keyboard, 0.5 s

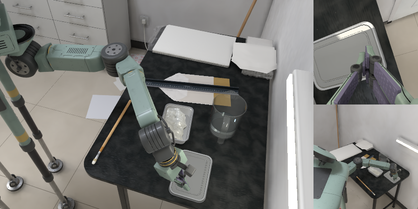R 91 798 392, 38 92 -8, -58 16 -80, 0. Camera 828, 0 73 68, 100 -1 0

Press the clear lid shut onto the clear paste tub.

> a50 w12
